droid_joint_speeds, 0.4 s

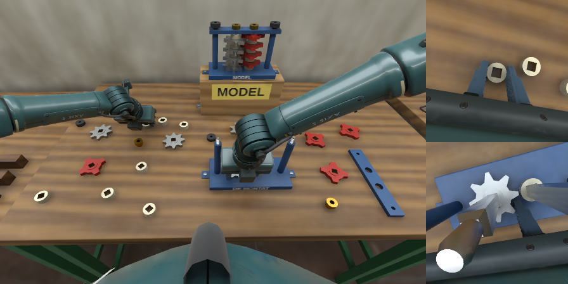R joints 108 21 -129 115 -105 55 99, 422 -81 30, 26 0 -96, -1 -100 0, 53. L joints 85 35 -108 75 -119 44 56, 657 221 17, 57 -2 -82, -4 -100 0, 29. Torso joints 371. Base. Camera 110 -1 481, 70 -1 -72, -2 -100 0

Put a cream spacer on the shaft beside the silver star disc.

[0.00, 0.00, 0.00, 0.00, 0.01, 0.00, -0.01, 0.38, 0.00, 0.00, 0.00, 0.00, 0.00, 0.00, 0.00, 1.00, 0.000, 0.000, 0.000, 0.000]
